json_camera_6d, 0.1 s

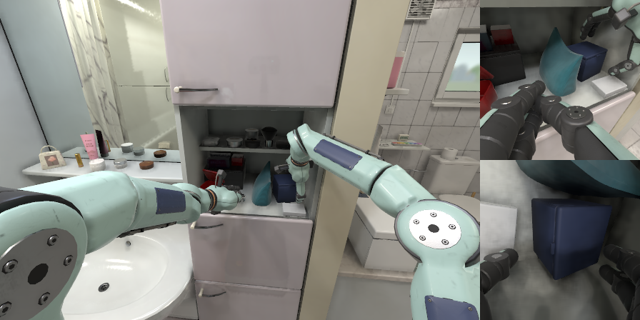R 223 95 853, 13 54 83, -8 -83 55, 114, tips 0 -69 176, 15 68 178, -15 67 178. L 4 122 737, 50 7 86, 85 12 -51, 0, tips 0 -27 171, 15 -30 190, -15 -32 192. Camera 515, 0 -92 -40
{"right": {"position": [0.223, 0.095, 0.853], "rotation": [-0.988, 0.139, 0.064, -0.081, -0.831, 0.550], "gripper": 0.114, "thumb": [0.000, -0.069, 0.176], "index": [0.015, 0.068, 0.178], "middle": [-0.015, 0.067, 0.178]}, "left": {"position": [0.004, 0.122, 0.737], "rotation": [0.133, -0.991, -0.002, 0.855, 0.116, -0.506], "gripper": 0.000, "thumb": [0.000, -0.027, 0.171], "index": [0.015, -0.030, 0.190], "middle": [-0.015, -0.032, 0.192]}}

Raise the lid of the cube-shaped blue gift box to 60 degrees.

{"right": {"position": [0.226, 0.092, 0.879], "rotation": [-0.987, 0.144, 0.074, -0.079, -0.826, 0.558], "gripper": 0.114, "thumb": [0.000, -0.069, 0.176], "index": [0.015, 0.068, 0.178], "middle": [-0.015, 0.068, 0.178]}, "left": {"position": [0.047, 0.130, 0.735], "rotation": [0.229, -0.968, -0.098, 0.778, 0.243, -0.579], "gripper": 0.000, "thumb": [0.000, -0.043, 0.158], "index": [0.015, -0.020, 0.188], "middle": [-0.015, -0.023, 0.191]}}
